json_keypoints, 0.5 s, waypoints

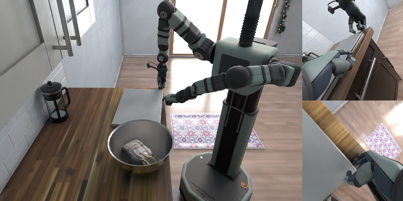R 238 -385 25, 57 49 -66, -50 -43 -75, 12, tips 14 22 90, 14 58 91, 5 37 62, -8 34 56. L 299 -240 5, -8 -21 -97, -20 96 -19, 0, tips 28 -66 79, 26 -98 99, 4 -34 54, -8 -31 50. Camera 1113 427 734, -59 -59 -55, -71 70 0
{"right": {"points": [168.9, -443.9, 103.6, 245.9, -378.3, 37.1, 229.7, -392.1, 12.6], "thumb": [14.1, 22.2, 90.5], "index": [14.2, 57.8, 91.4], "middle": [4.9, 36.6, 62.4], "ring": [-8.5, 33.9, 55.9]}, "left": {"points": [307.8, -214.6, 122.3, 296.8, -230.3, 3.4, 300.8, -249.5, 7.3], "thumb": [27.9, -65.8, 79.3], "index": [26.4, -98.4, 99.1], "middle": [4.4, -34.2, 53.7], "ring": [-7.9, -31.1, 49.6]}}

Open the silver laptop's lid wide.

{"right": {"points": [174.1, -442.8, 107.6, 251.0, -376.7, 41.5, 235.5, -390.0, 17.6], "thumb": [14.0, 22.1, 90.5], "index": [14.5, 55.0, 92.0], "middle": [4.8, 36.7, 62.4], "ring": [-8.4, 33.9, 56.0]}, "left": {"points": [311.3, -218.5, 112.9, 300.0, -228.7, -6.5, 304.2, -248.0, -3.6], "thumb": [28.0, -66.4, 78.8], "index": [18.3, -80.3, 104.5], "middle": [4.4, -34.2, 53.6], "ring": [-7.9, -31.2, 49.5]}}
